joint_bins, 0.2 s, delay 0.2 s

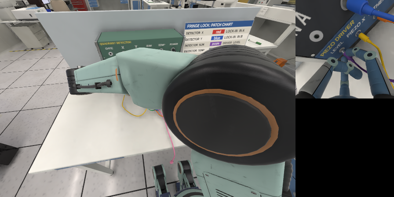R joints -48 17 89 -69 60 -109, 551 302 921, 74 -25 -63, -67 -27 -69, 19, tips 0 28 101, 11 4 143, -11 6 143. Torso joints 36. Base. Head -9 49. Camera 95 198 1276, 65 -10 -75, -15 -99 0

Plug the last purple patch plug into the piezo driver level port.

128 128 128 128 128 128 58 128 128 127 127 128 130 128 128 130 128 128 128 128 128 128
